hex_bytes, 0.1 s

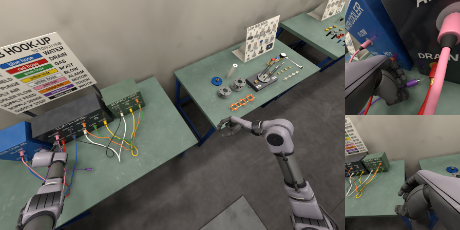R 242 595 198, -63 72 -29, -27 15 95, 23, tips 15 28 125, 22 66 125, 5 66 125, -11 40 66, -27 38 59. L -762 858 135, -2 99 14, 99 4 -16, 21, tips 13 -28 124, 22 -66 125, 5 -63 124, -11 -40 66, -27 -37 60. Base. Head 0 64. Camera 873, 0 90 44, 100 0 0

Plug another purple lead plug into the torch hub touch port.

800800800800800800C238008008008008008008008008008008008008008008008247FC807800800800BEC800800800800800800800800800800800800800800800800800800800800
